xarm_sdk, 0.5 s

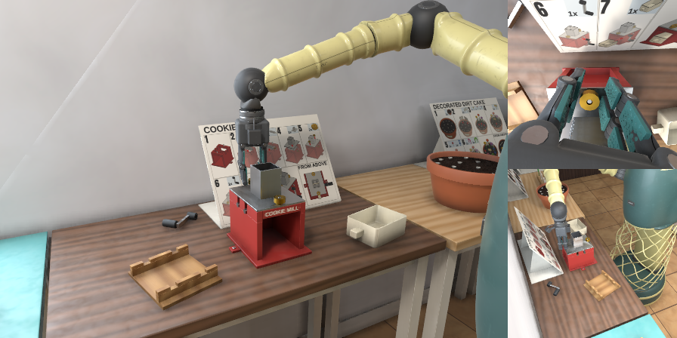R 747 -3 158, 0 0 -100, -56 -83 0, 32. Base. Camera 57 620 469, 71 -64 -30, -67 -74 -1
arm.set_servo_cartesian([747.4, -2.5, 158.0, 179.9, 0.2, -33.9])
arm.set_gripper_position(244)
base.move(0.0, 0.0, 0.0)

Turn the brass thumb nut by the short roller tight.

arm.set_servo_cartesian([748.9, 12.8, 157.2, 180.3, 0.3, 26.6])
base.move(0.1, 0.0, 0.0)
